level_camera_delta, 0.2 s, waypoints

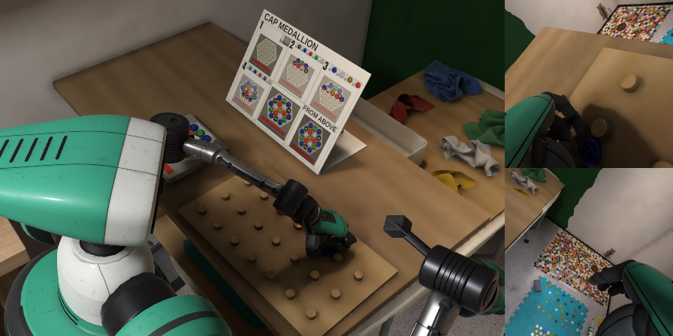R 297 689 410, 0 100 0, 82 0 57, 96, tips 15 -12 123, 21 106 124, 4 106 125, -13 107 122, -28 104 102. L 181 1045 783, -3 100 -1, -97 -3 -23, 23, tips 17 -20 107, 16 -73 107, 7 -44 74, -10 -40 67, -21 -39 59. Base. Camera 1914, 0 70 71, 100 0 0

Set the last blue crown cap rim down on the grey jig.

R500500500 L500503500500500500500t499501500i500500500m500500500r500500500l500500500 B500500500
